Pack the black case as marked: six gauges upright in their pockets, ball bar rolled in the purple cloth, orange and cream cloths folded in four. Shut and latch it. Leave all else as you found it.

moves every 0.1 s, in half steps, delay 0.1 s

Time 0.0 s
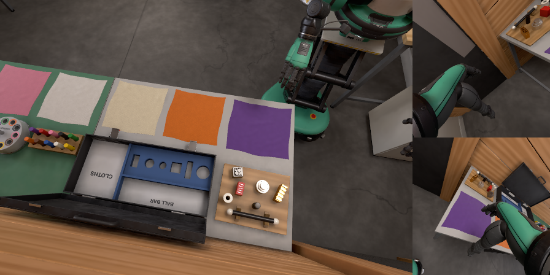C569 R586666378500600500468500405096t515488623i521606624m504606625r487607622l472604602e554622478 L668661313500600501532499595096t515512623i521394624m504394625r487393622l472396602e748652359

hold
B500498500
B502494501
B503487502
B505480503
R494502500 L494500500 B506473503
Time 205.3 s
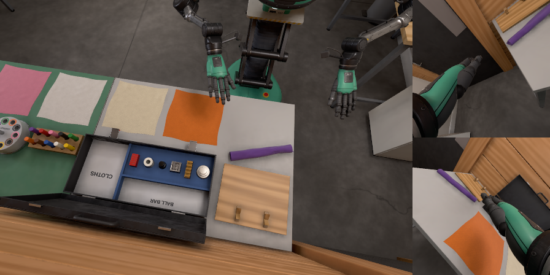C569 R513686381501597476518476405029t556604574i527644597m505653602r482645597l460623585e476675489 L635696369500600491498509600030t556396575i527357597m504347602r482355597l460377585e708642443

R432462566516502500500
R430464566516500500500
R430464566514500500500e485468552
R430464566514502502500e497488546
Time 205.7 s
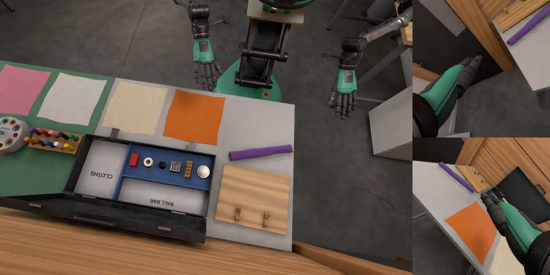C569 R500679395501599486518486403029t556604574i527644597m505653602r482645597l460623585e470666500 L635696369500600491498509600030t556396575i527357597m504347602r482355597l460377585e708642443

R432464566514502502500
R432462566516502500500
R437466563514500500500
R457476541510500500500
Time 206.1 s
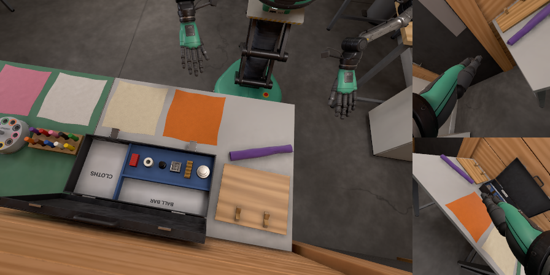C569 R487672409500600495518495402029t556604574i527644597m505653602r482645597l460623585e471667507 L636696369500600491498509600030t556396575i527357597m504347602r482355597l460377585e708642443

hold
hold
hold
hold
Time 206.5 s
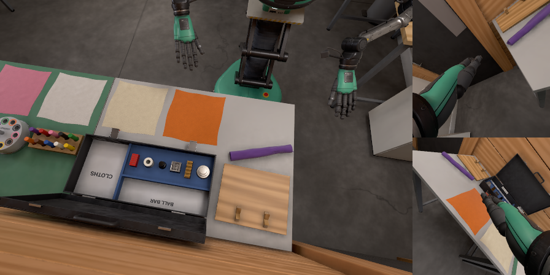C569 R485671411500600497518497402029t556604574i527644597m505653602r482645597l460623585e471667507 L636696369500600491498509600030t556396575i527357597m504347602r482355597l460377585e708642443

B501499500
B505495500
B511488500
B518481499
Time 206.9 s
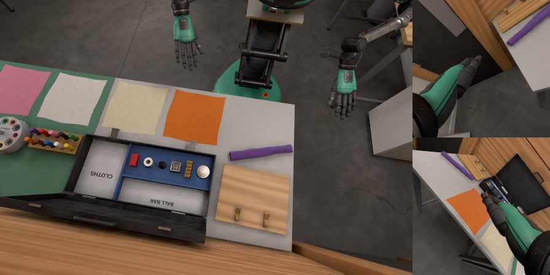C569 R484671410499600497518497402029t556604574i527644597m505653602r482645597l460623585e469667506 L634696368500600490498510600030t556396575i527357597m504347602r482355597l460377585e706642442

B524475499
B530470498
B534465499
B538460498
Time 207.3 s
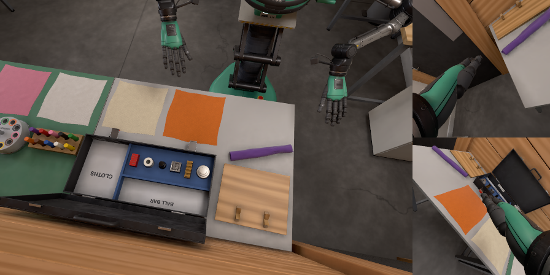C569 R470671401500600497517497402029t556604574i527644597m505653602r482645597l460623585e456667497 L620696359500600491498509600030t556396575i527357597m504347602r482355597l460377585e693642432

B541457498
B544454498
B546453498
B547452498
